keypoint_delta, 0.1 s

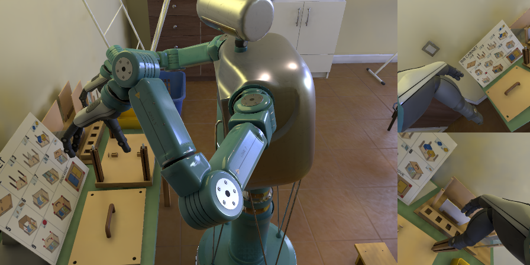R -403 671 1151, 0 100 -1, -100 0 -3, 71, tips 16 3 124, 24 89 126, 6 89 125. L -223 457 597, 0 100 0, 100 0 3, 96, tips 15 12 123, 21 -106 124, 4 -106 125. Base. Camera 1597, 0 57 82, 100 1 0

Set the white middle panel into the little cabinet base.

R458516488478500501521500502t499513500i500489500m500488500 L500500500 B500500500
